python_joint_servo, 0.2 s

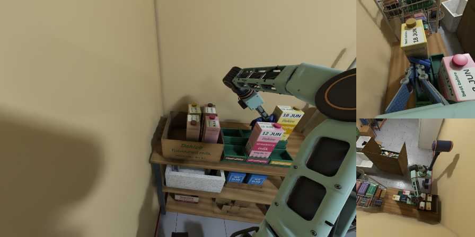R joints -133 -37 -119 89 -78 90 113, 550 -259 195, 4 -73 -68, -100 -4 -1, 3. Torso joints 179. Base. Head 4 35. Camera 8 140 552, 81 5 -58, 6 -100 0
arm.servo_j([-2.319, -0.640, -2.069, 1.555, -1.360, 1.578, 1.968])
arm.gripper.move(0.003)
torso.move(0.179)
base.move(0.000, 0.000, 0.000)
head.move(0.063, 0.619)

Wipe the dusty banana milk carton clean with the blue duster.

arm.servo_j([-2.298, -0.586, -2.027, 1.492, -1.337, 1.605, 1.854])
arm.gripper.move(0.000)
